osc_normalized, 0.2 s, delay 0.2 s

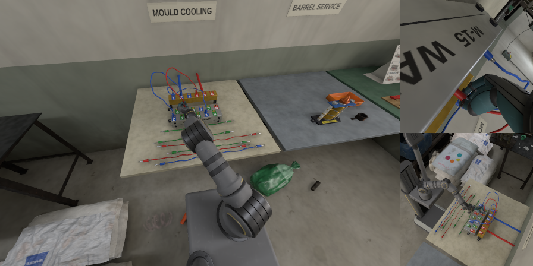R 725 141 107, 96 -27 -5, 27 96 2, 0, tips 12 37 102, 21 44 104, 5 37 101. Base. Head -9 52. Camera 13 146 674, 62 -9 -78, -15 -99 0

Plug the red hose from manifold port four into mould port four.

[0.000, -0.001, 0.002, 0.000, 0.000, 0.000, 1.00, 0.000, 0.000, 0.000, 0.000, 0.000, 0.000, 0.000, 0.000, 0.000, 0.000, 0.000, 0.000, 0.000, 0.000]
